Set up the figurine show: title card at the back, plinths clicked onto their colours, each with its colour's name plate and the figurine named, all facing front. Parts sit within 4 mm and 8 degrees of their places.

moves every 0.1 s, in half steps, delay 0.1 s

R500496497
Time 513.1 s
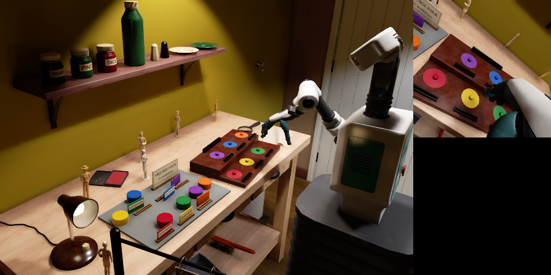C524 R577654585500600500419500558096t515488623i521606624m504606625r487607622l472604602e655654590

R500490497
R500476497e507478501
R498458496e504462498
R497442498e505448497
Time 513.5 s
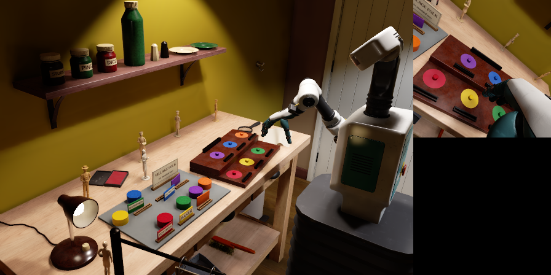C524 R577650585500600500419500558096t515488623i521606624m504606625r487607622l472604602e655651590

R498440496e502444497
R500444497e507446498
R500452497e510450497
R498462499e514456496
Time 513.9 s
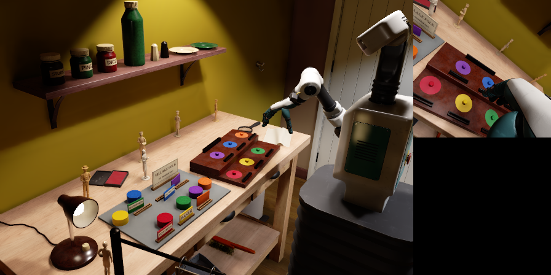C524 R577639585500600500419500558096t515488623i521606624m504606625r487607622l472604602e654642589

R497476498e518466494
R498490496e515482497
hold
hold
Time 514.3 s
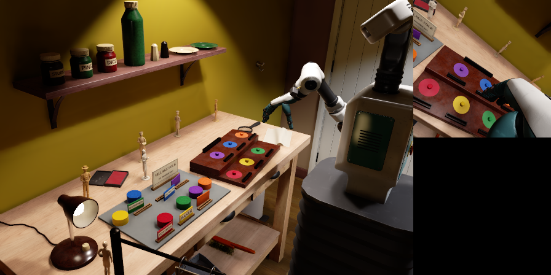C524 R577637584500600500419500558096t515488623i521606624m504606625r487607622l472604602e655638588

hold
hold
hold
Rr500497501
Ri501500500m501500500r500476499l501488505
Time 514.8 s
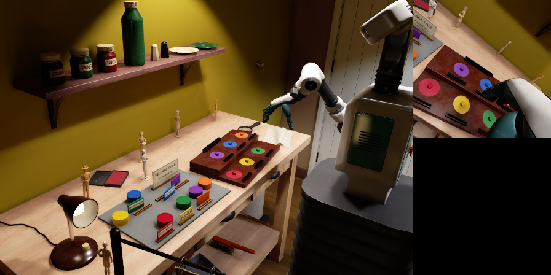C524 R577637584500600500419500558096t515488623i521606624m504606625r487607622l472604602e655638588

Ri502500500m502500500r501442481l505457504
Ri502500500r502440455l507437480
Rr502462451l505450456
Rr501489467l503478458
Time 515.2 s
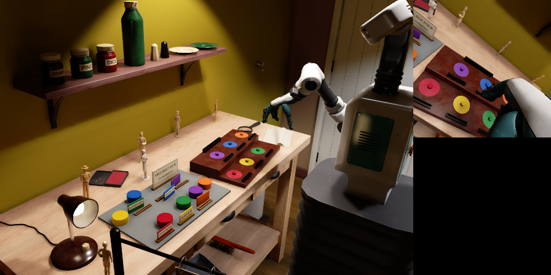C524 R577637584500600500419500558096t515488623i523605624m506606625r489543591l477548596e655638588

hold
Rr501500497l500502493
R494496498499500502500t500508501i500489501m500492500r501501496l500501496
R484496498497502508500t500512501i500485501m500488500
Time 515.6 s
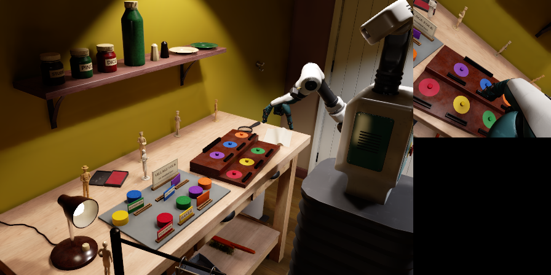C524 R577636584500600500419500558096t515488623i523605624m506606625r490539570l478539562e655638588

R471494495492504514500t500513501i501487500m500488500
R454492494485508522500t500512500i501489500m500488500
R441488494479510530500t500513500i500488500m500488500
R435486495477510533500t500513500i500487500m501488500
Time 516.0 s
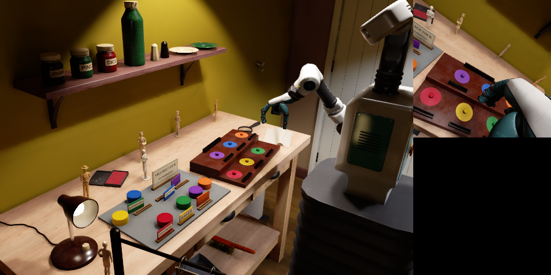C524 R570636584489599493421496561069t515504624i524587625m506590625r490540567l478539560e653641586

R435486495476510534500t500512500i500488500m501488500
R437484496476512534500t500511500i500488500m500488500
R440482496476512534500t500509500i500488500m500488500
R441480497474512533500t500509500i500495500m500488500
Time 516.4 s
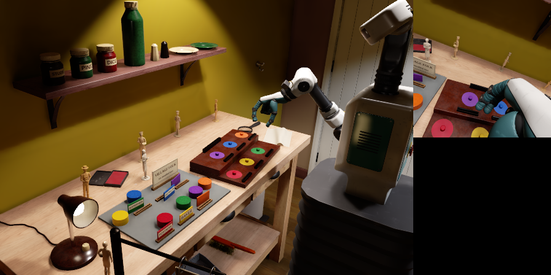C524 R557633583467592479428490568039t515519624i524571625m506575625r490540567l478539560e650644583

R443478498474512533500t500510500i500495500m500495500
R446476501472512532500t500503500i500497500m500494500
R450476502472512532500t500504500
R452476503472512532500t500503499i500498499m500497499r500500499l500500499
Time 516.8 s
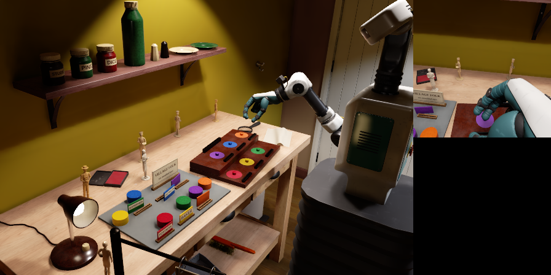C524 R546629583447578467436488575023t515527625i524564626m506565626r490540567l478539560e647648580

R455476505472512532500t500501500i500499500m500499500
R457476507472512532500t500504499i500498499m500498499
R460476509471512531500t501509498i499495499m500495499r500500498l501500498
R463474509471512531500t500501500i499500500m500499500r499500500l501500500
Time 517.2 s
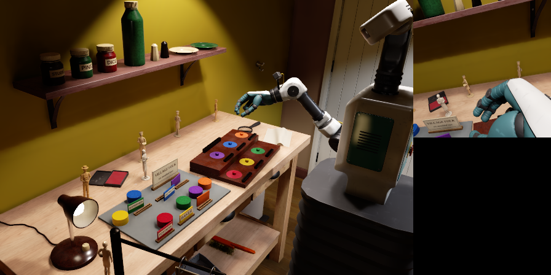C524 R536624584429558459444490582017t515531624i524562625m506562625r490540566l478539559e644651576

R466474511472512529500i500502501m500502501r500500501
R467476512472512529500l500500501
R469478514471512531500
R472478516469512529500
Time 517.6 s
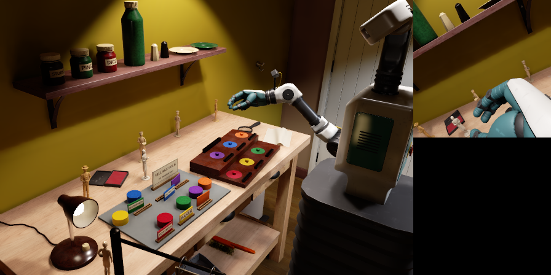C524 R529619587417534456452497588017t515531624i523563625m506563625r490540566l479539559e641654573

R475478519469512529500
R478480518469512529500
R480482520471512531500
R484484520472510529500
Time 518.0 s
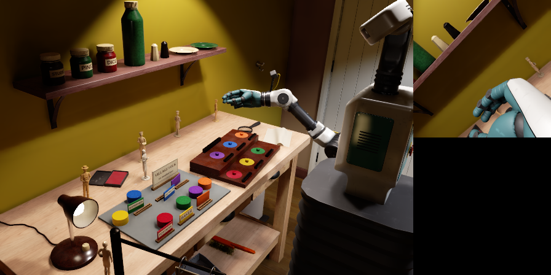C524 R524614591410508458458506591017t515531624i524563625m506563626r490540566l479539559e638657569

R487486520475510526500
R491490511483506515500
hold
R500496497499500502500
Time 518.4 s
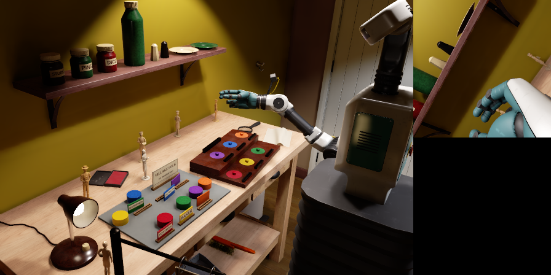C524 R522612595408490463462514591017t515531624i524563625m506563626r490540566l479539559e636658566

hold
hold
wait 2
R501494496
R501492493
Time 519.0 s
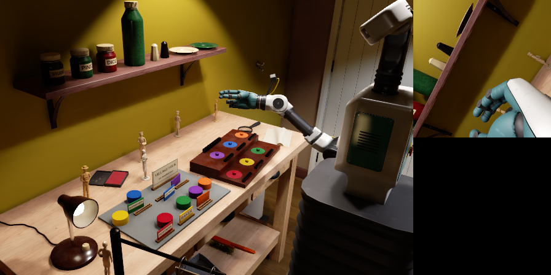C524 R522612595408489463462514591017t515531624i524563625m506563626r490540566l479539559e637659566

hold
hold
hold
R497494508490504510500
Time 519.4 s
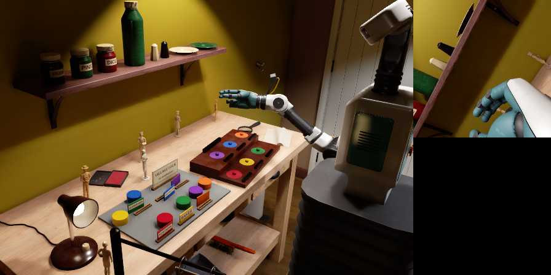C524 R522611594408489463461514591017t515531624i524563625m506563626r490540566l479539559e636658566

R492490517478508521500
R491492524472512529500
R493492525471512531500
R497496526471512531500
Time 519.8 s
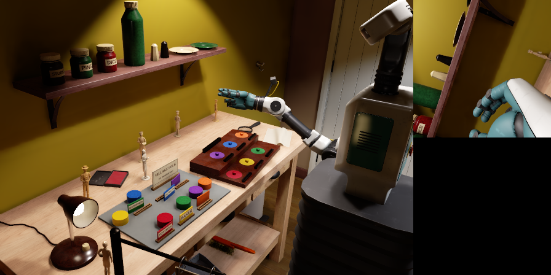C524 R521609599409469472464523591017t515531624i524563625m506563626r490540566l479539559e634660562

R502498527471510531500
R505502527471510531500
R505504527471512531500
R506506525471512531500
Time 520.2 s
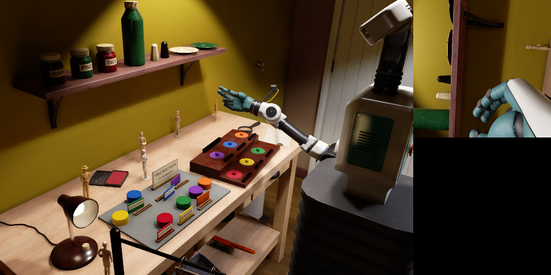C524 R521609606416447486465533588017t515531624i524563625m506563626r490540566l479539559e632662558

R507508523472510529500
R508508519477508525500
R509506515482508519500e485508473
R509506512485508516500e489506479
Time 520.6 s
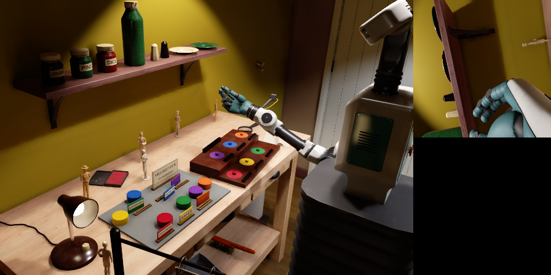C524 R523610611426433500464541584017t515531624i524563625m506563626r490540566l479539559e629664554

R509508512485508516500
R513514513483510522500
R516520515478512528500
R519526518475512531500
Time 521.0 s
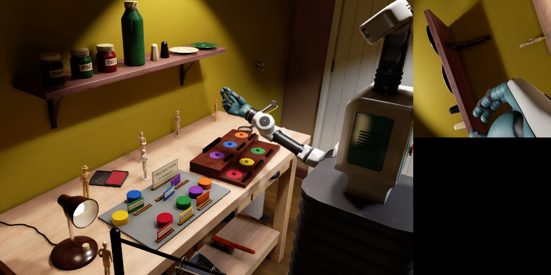C524 R526613615437424514463545581017t515531624i524563625m506563626r490540566l479539559e627665550

R520528516474512533500
R524532514477514533500
R527534511476514534500
R528536507477514533500
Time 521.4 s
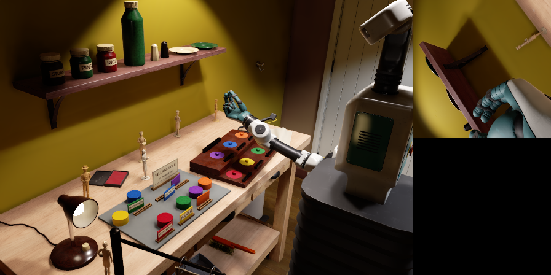C524 R531619619456416532459550577017t515531624i524563625m506563626r490540566l479539559e625666545

R529538502478514534500
R528538499481516531500
R527536498483514528500
R521528496488510521500
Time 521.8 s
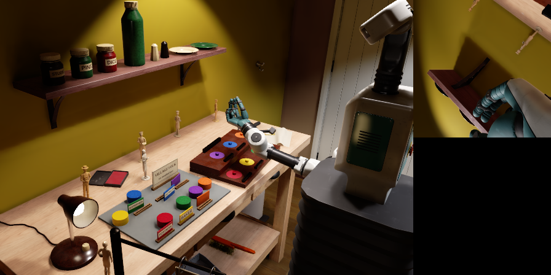C524 R537627620478414546456551574017t515531624i524563625m506563626r490540566l479539559e623666540

R514518496492506514500
R508506496497504508500
hold
hold
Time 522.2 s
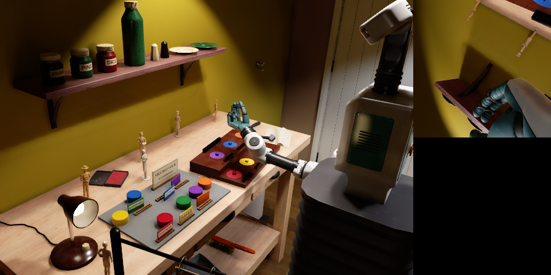C524 R540630620485415550455551573017t515531624i524563625m506563626r490540566l479539559e622667538

hold
R506490502498500506500
R514482508494502513500
R525474517490502525500
R532470520488504534500
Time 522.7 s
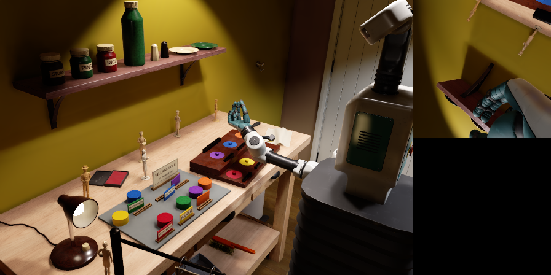C524 R541628622490415552452550572017t515531624i524563625m506563626r490540566l479539559e621666539

R539466525487504539500
R539468525486506540500
R541472525486504540500
R540476524486504540500
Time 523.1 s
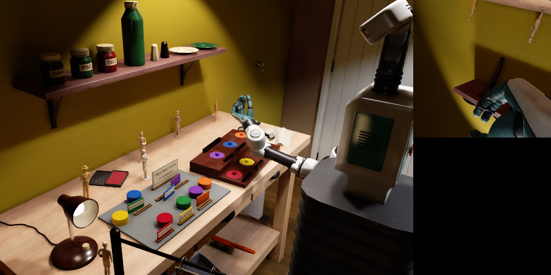C524 R550623627513420559443543570017t515531624i524563625m506563626r490540566l479539559e619665541

R540478524486504540500
R537480521485504539500
R537486521483504540500
R535488520483504540500
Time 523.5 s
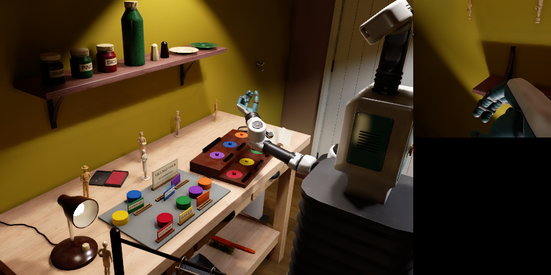C524 R558620633534433566434533568017t515531624i524563625m506563626r490540566l479539559e617664542

R534490519486504540500
R532494518485504539500
R530498516485504539500
R529498515483504540500
